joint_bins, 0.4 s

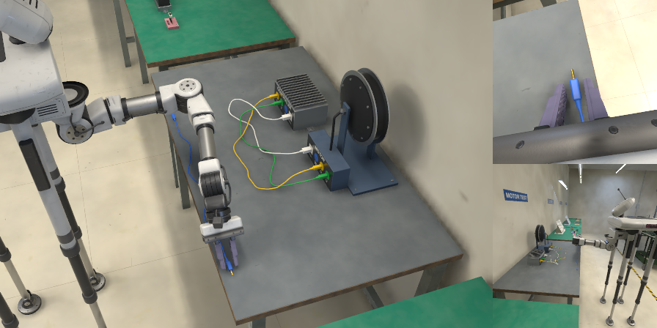R joints 1 94 97 104 97 43 -14, 533 -537 16, -5 -64 -77, -100 8 0, 26. Torso joints 533. Base. Camera 249 -1373 1222, 27 67 -69, 92 -38 -1

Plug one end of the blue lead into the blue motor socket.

128 128 128 129 130 128 124 0 128 128 128 128
